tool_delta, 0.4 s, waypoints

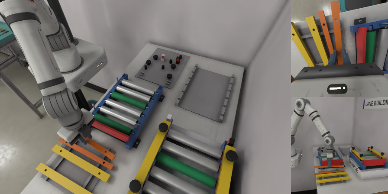R -239 571 268, 0 100 0, 53 0 85, 17. Base. Camera 1501, -2 78 63, 100 3 0

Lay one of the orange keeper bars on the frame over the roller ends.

R511528449500500536483 B500500500
